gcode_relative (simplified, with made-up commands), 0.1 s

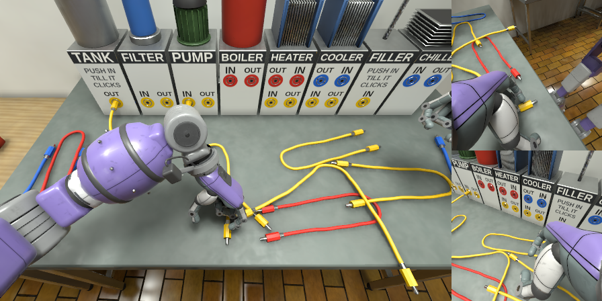R 420 -403 192, -26 42 -87, 96 17 -21, 16, tips 17 25 106, 17 69 108, 7 44 74, -10 41 66. L 302 24 45, -34 29 -89, 11 96 26, 42, tips 15 -8 119, 15 -86 119, 6 -43 74, -10 -40 66. Base. Head 0 52. Camera 143 0 501, 62 0 -79, 0 -100 0

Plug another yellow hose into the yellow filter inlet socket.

T1 G91 G1 X0.0 Y0.0 Z0.0 A0.0 B0.0 C0.0 S16.3
T2 G91 G1 X-0.2 Y0.0 Z-4.2 A0.0 B0.0 C0.0 S41.8
